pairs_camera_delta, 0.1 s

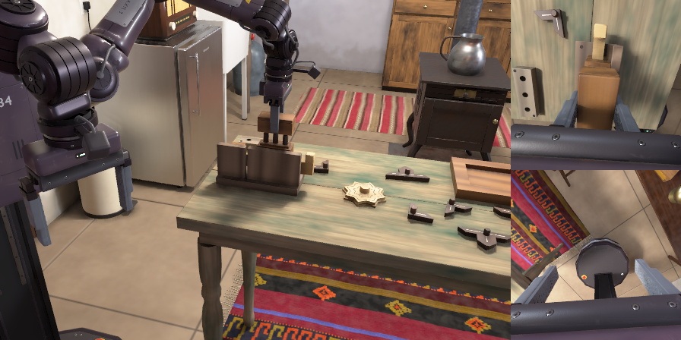R -233 65 652, -2 87 49, -72 33 -61, 110. L 55 -119 1213, -1 87 49, -26 47 -84, 43. Base. Camera 660, 1 -87 -49

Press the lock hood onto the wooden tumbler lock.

R: position x=+0 y=+0 z=+0 rotation rx=-0.1 ry=+0.0 rz=+0.0 | L: position x=+0 y=+0 z=+0 rotation rx=+0.0 ry=+0.0 rz=-0.1 grip=-10 | base forward=+0 left=+0 turn_left=+0.0
